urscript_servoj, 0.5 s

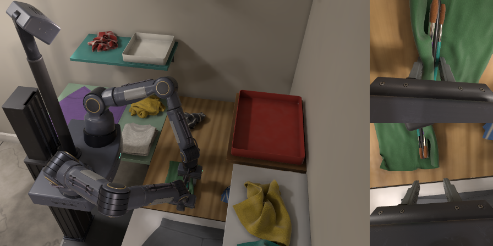R joints 23 63 33 92 -51 39 -51, 517 -107 826, 4 33 -94, 100 -6 2, 50. L joints -2 73 14 82 -54 43 -42, 514 58 765, 0 0 -100, -100 6 0, 31. Torso joints 568. Base. Camera 681 -927 2154, -13 70 -70, 99 16 -2
servoj([0.4024, 1.0968, 0.5713, 1.5995, -0.8962, 0.6817, -0.8974]) # right
rq_move(140) # right
servoj([-0.0343, 1.2664, 0.2438, 1.4245, -0.9339, 0.7507, -0.7254]) # left
rq_move(182) # left
set_torso([0.568])
set_base([0.000, 0.000, 0.0000])

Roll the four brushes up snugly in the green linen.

servoj([0.2008, 1.1455, 0.4594, 1.5194, -0.9611, 0.7170, -0.7301]) # right
rq_move(170) # right
set_base([0.000, 0.000, -0.0001])
